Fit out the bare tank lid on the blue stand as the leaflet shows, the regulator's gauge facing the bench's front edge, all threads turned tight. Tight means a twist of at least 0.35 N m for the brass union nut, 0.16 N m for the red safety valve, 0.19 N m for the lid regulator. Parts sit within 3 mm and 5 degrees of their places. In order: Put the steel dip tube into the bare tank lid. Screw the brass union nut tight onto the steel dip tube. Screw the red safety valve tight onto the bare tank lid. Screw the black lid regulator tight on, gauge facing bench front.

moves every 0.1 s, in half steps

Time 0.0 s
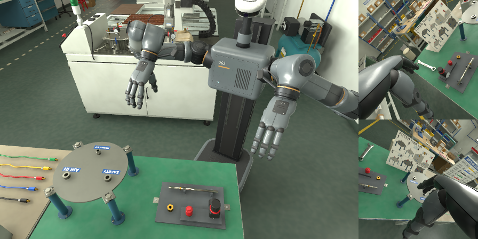C540 R466613419499600500449500414096t517487622i529606624m506607625r482607621e452606514 L560615362500600501551499586096t517513622i529394623m506393625r482393621e649613401

hold
B500500497
B500500489
B500500477
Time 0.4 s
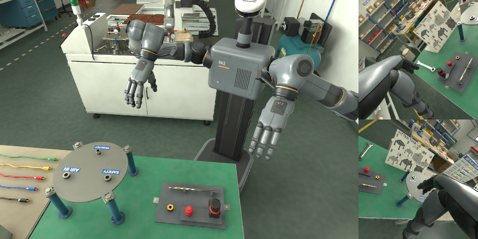C540 R464613421499600501447500415096t517487622i529606624m506607625r482607621e452606516 L557615363500600501553499585096t517513622i529394623m506393625r482393621e648613401

R497500503 B500500465
L494498503 B500500455
B500500447
B500500439
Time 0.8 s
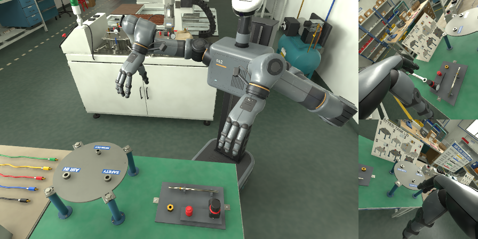C540 R452613439500600501436500424096t517487622i529606623m506607625r482607621e453606532 L535615368501600500565499576096t517513622i529394623m506393625r482393621e633613393

R500500503 L499500501 B500500433
B500500428
B500500424
B500500421
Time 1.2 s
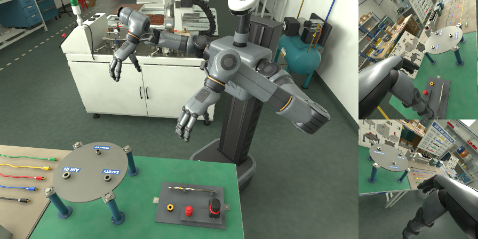C540 R438613470500600501420500440096t517487622i529606623m506607625r482607621e460606560 L504615382501600500580499560096t517513622i529394623m506393625r482393621e605613385

B500500421
B500500423
B500500425
B500500429
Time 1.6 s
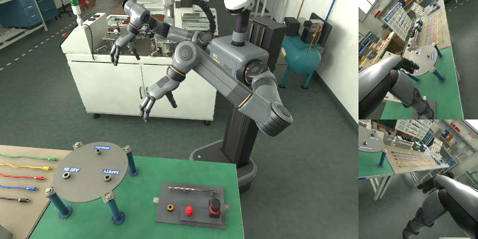C540 R432613504500600501408500460096t517487622i529606624m506607625r482607621e474606587 L476615404501600500592499540096t517513622i529394623m506393625r482393621e574613383

B500500436
B500500444
B500500452
L503500497 B500500461
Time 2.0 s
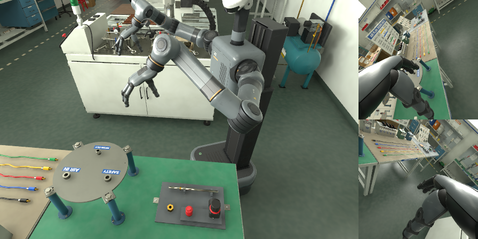C540 R432613529500600501403500475096t517487622i529606623m506607625r482607621e489606605 L459615423501600500597499524096t517513622i529394623m506393625r482393621e551613386

R500498497 B500500471
B500500482
R500500494 L501500496
B506500500
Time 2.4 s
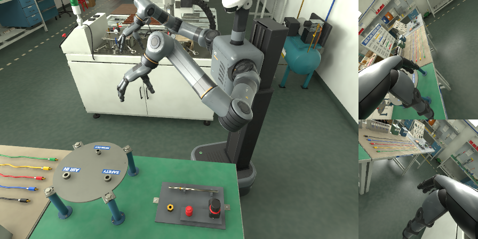C540 R433613536500600500402500480096t517487622i529606624m506607625r482607621e495606610 L455615428501600500598499520096t517513622i529394623m506393625r482393621e544613388

B516500502
B527500501
B538500500
B547500500
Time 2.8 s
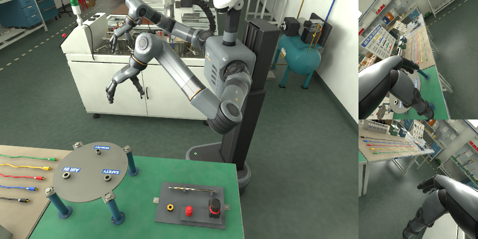C540 R420613532500600501402500480096t517487622i529606624m506607625r482607621e483606608 L442615425500600500598500520096t517513622i529394623m506393625r482393621e533613386

B554500500
B559500500
R500500500 B562500500
B564500500
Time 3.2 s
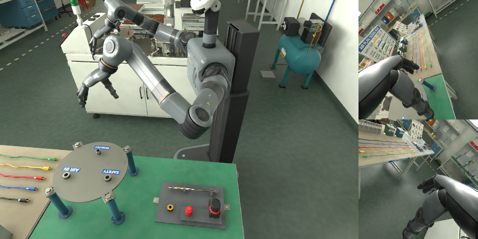C540 R394613527500600501402500480096t517487622i529606623m506607625r482607621e459606603 L416615420501600500598499520096t517513622i529394623m506393625r482393621e509613381

B563500500
B560500500
B555500500
B549500500
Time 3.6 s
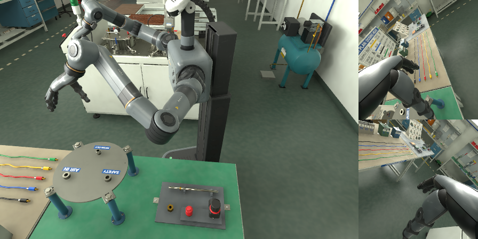C540 R368614522500600501402500480096t517487622i529606624m506607625r482607621e433606598 L390616415501600500598499520096t517513622i529394623m506393625r482393621e483613376

B539500500
B529500500
B518500500
B508500501
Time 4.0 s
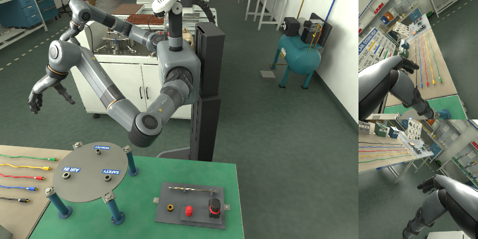C540 R357614520500600501402501480096t517487622i529606623m506607625r482607621e419606595 L379616413501600500598499520096t517513622i529394623m506393625r482393621e469613373

B501500504
B499500511
B499500520
L500502497 B500500529
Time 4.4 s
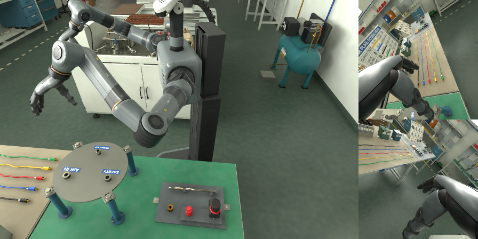C540 R357613514500600500403500476096t517487622i529606623m506607625r482607621e416606592 L384615408501600500597499524096t517513622i529394623m506393625r482393621e473613372

R497502494 B500500537
B500500544
B500500550
R503498500 L504498498 B500500556
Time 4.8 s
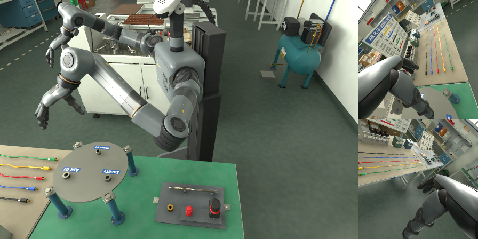C540 R356613493500600501407500462096t517487622i529606623m506607625r482607621e405606580 L398615391501600500593499537096t517513622i529394623m506393625r482393621e490613369

B500500561
B500500566
B500500571
R501498499 B500500575
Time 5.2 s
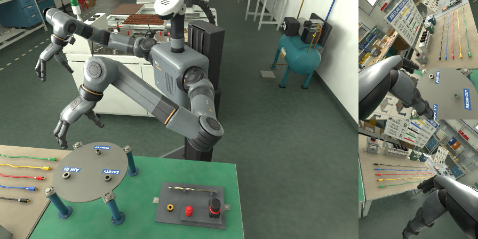C540 R361613462500600501417500444096t517487622i529606623m506607625r482607621e391606558 L422615371501600500583499555096t517513622i529394623m506393625r482393621e516613368

B500500579
L503500500 B500500581
B500500582
B500500583
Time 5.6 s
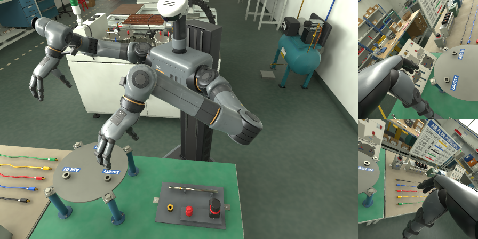C540 R374613427500600501433500426096t517487622i529606623m506607625r482607621e380606528 L456616354501600501567499574096t517513622i529394623m506393625r482393621e548613374

B500500583
B500500582
B500500579
B500500577
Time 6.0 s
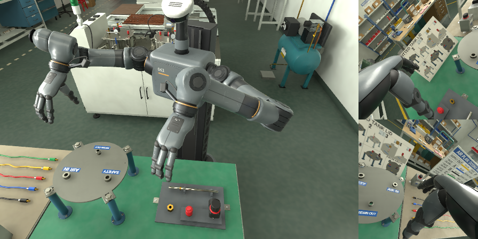C540 R396613397499600501453500412096t517487622i529606623m506607625r482607621e377606496 L493615346500600501547499588096t517513622i529394623m506393625r482393621e577613388

B500500574
B500500569
B500500564
B500500559
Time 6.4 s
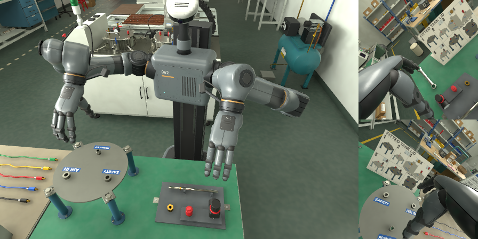C540 R420613376499600500473500404096t517487622i529606623m506607625r482607621e380606468 L525615347500600501528499596096t517513622i529394623m506393625r482393621e599613406

R499500501 L497498500 B500500553
B500500546
R499500501 B500500539
B500500532
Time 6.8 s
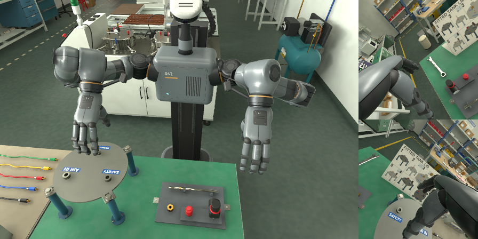C540 R437613366499600500486500401096t517487622i529606623m506607625r482607621e386606450 L545615351500600501514499599096t517513622i529394623m506393625r482393621e612613420

B500500524
R496500502 L497500500 B500500515
B500500507
hold
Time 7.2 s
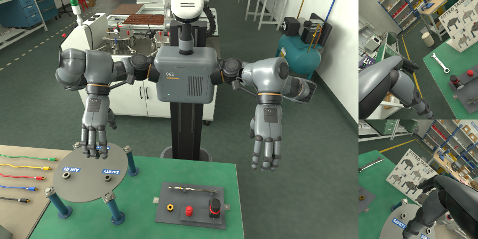C540 R442613363499600500490500400096t517487622i529606623m506607625r482607621e389606444 L551615352500600501510499599096t517513622i529394623m506393625r482393621e615613425

L497500500
hold
hold
hold
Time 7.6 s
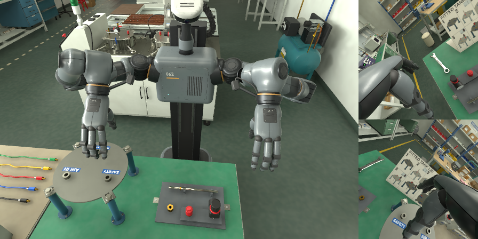C540 R442613363499600500490500401096t517487622i529606623m506607625r482607621e389606444 L551615352500600501510499599096t517513622i529394623m506393625r482393621e615613425

B500500506
B500500521
L501500501 B500500539
R507498498 L507500501 B500500549
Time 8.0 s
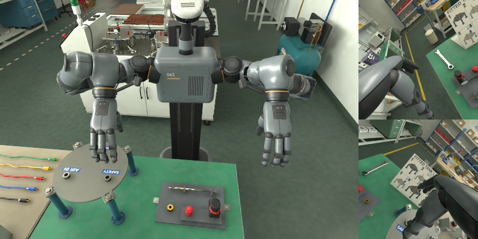C540 R452613359500600500498500400096t517487622i529606623m506607625r482607621e392606438 L561615356501600501503499600096t517513622i529394623m506393625r482393621e619613431

R508498500 B500500545
B500500530
hold
R489500500 L490498499
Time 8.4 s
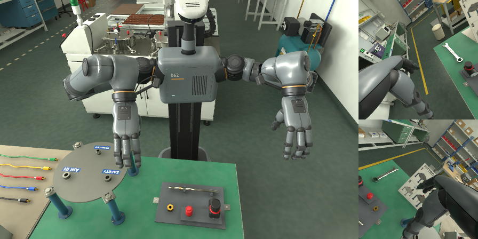C540 R464613355499600500505500400096t517487622i529606623m506607625r482607621e399606426 L574615361500600501495499600096t517513622i529394623m506393625r482393621e626613443

hold
hold
hold
R504500501
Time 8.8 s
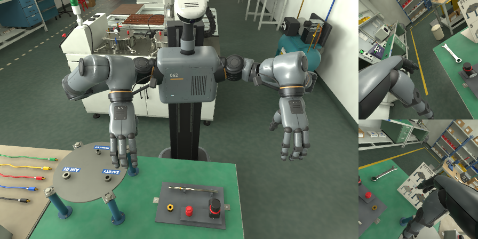C540 R463613355499600500505500400096t517487622i529606623m506607625r482607621e398606427 L572615360500600501496499600096t517513622i529394623m506393625r482393621e625613442

hold
hold
hold
hold
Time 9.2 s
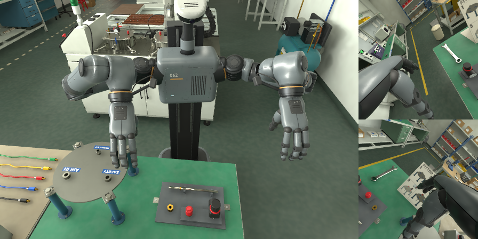C540 R462613355499600500505500400096t517487622i529606623m506607625r482607621e398606427 L572615360500600501496499600096t517513622i529394623m506393625r482393621e625613442

hold
Rr500495501
Rr502473499
Rr505441478
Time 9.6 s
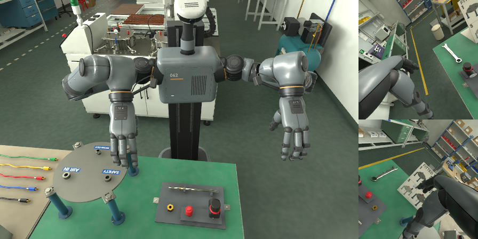C540 R462613355499600500505500400096t517487622i529606623m506607625r484588622e398606427 L572615360500600501496499600096t517513622i529394623m506393625r482393621e625613442

Rr504442453
Rr502466449
hold
hold
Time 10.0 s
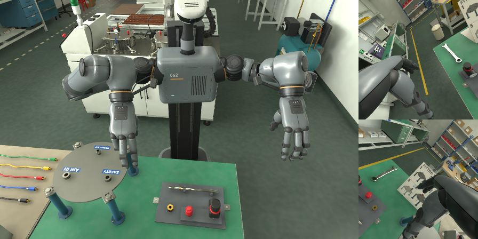C540 R463613355499600500505500400096t517487622i529606623m506607625r487541569e398606427 L572615360500600501496499600096t517513622i529394623m506393625r482393621e625613442

Rr500500497
hold
L500496500
R500502500e497494503 L500490500e500490500
Re496490504 L500484500e501482501
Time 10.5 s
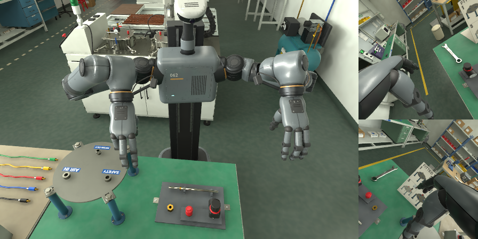C540 R463613355499600500505500400096t517487622i529606623m506607625r487541567e398606428 L572614360500600501496499600096t517513622i529394623m506393625r482393621e625612442

Re495486506 L500478500e501478501
Re493484507 L499474501e501474501
Re493482507 L501470501e500472497
Re492478509 L501466501e500468500
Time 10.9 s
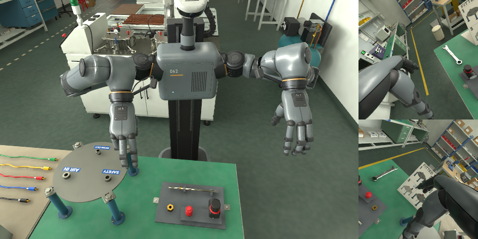C540 R462614355499600500505500400096t517487622i529606623m506607625r487541567e397602429 L572609360500600501496499600096t517513622i529394623m506393625r482393621e625606442

Re493478507 L500464500e500466500
Re493480507 L500462500e499464499
Re493480507 L500458500e498464496
Re493476507 L500458500e499462499
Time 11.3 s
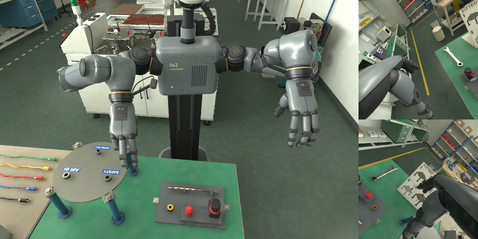C540 R462614355499600500505500400096t517487622i529606623m506607625r487541567e395598431 L572600360500600501496499600096t517513622i529394623m506393625r482393621e625599442

Re493476507 L499464501e500464500
Re493474507 L499464501e500462500
Re495470509 L500460500e501458501
Re495470509 L500462500e501458501
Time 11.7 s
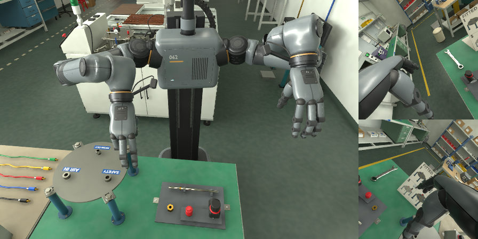C540 R463613355499600500505500400096t517487622i529606623m506607625r487541567e394592432 L572591360500600501496499600096t517513622i529394623m506393625r482393621e625590442

Re495470509 L500464500e503458503
Re496472507 L500466500e503462503
R500500500e497478506 L500470500e500466503
Re497482503 L500476500e501474501
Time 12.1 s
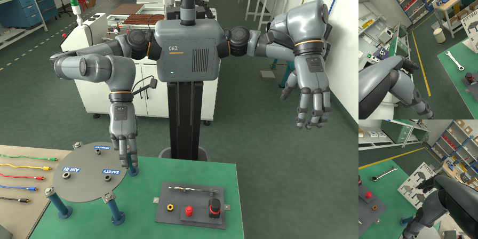C540 R463613355500600500505500400096t517487622i529606623m506607625r487541567e393586434 L572584360500600501496499600096t517513622i529394623m506393625r482393621e625581442

Re497486503 L500480500e500484497
L500484500e500486500
R500498500e500492500 L500490500e501488501
Le501496501
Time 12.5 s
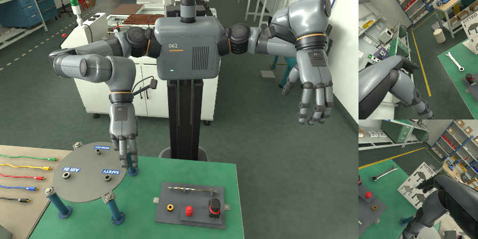C540 R463614355500600500505500400096t517487622i529606623m506607625r487541567e392584434 L572581360500600501496499600096t517513622i529394623m506393625r482393621e625578442

hold
hold
hold
R500500500t500501500 L501500501
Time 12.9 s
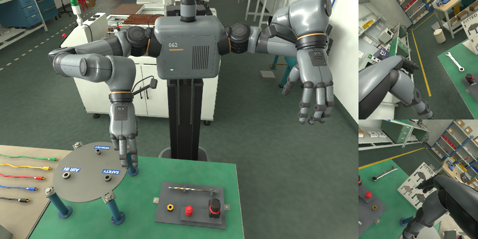C540 R463614355500600500505500400096t517487622i529606623m506607625r487541567e392583434 L572581360500600501496499600096t517513622i529394623m506393625r482393621e625578442

R503508503t500506502i499494501m500494500 L507498507
R509520505500502503500t500511502i499489501m500488500 L517498514
R519538509500504503500t500514502i499489501m500488500 L533500526
R527552512500504503500t500511500i499488500m500488500 L551500536
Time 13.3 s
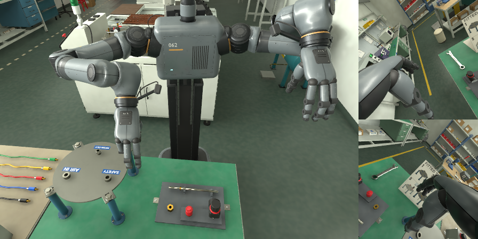C540 R465620356498600500503500400078t517500624i528594625m506595625r487541567e393584434 L577581364500600501496499600096t517513622i529394623m506393625r482393621e628577447

R533570517500504503500t500509499i499488500m500488500 L568500547
R537582518500506503500t500508499i499489500m500488500 L575500551
R539588520500506503500t500512500i499489500m500488500 L567498548
R539588520500506503500t500512500i499488500m500488500e525548482 L554498542e512496566
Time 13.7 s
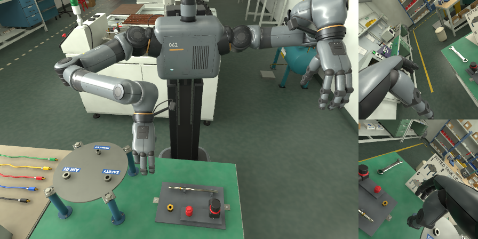C540 R474638361496600501499501400051t517512624i527579625m506580625r487541567e396591430 L592580375500600500496500600096t517513622i529394623m506393625r482393621e634573467

R537588518500508503500t500511500i499488500m500488500 L535500527e507514534
R539592517500508503500t500509500i499494500m500493500 L522502515e503516514
R537590516499506504500t500508500i500495500m500495500 L512500505e502506507
R539590517500506506500t500501499i500497499m500498499r500500499
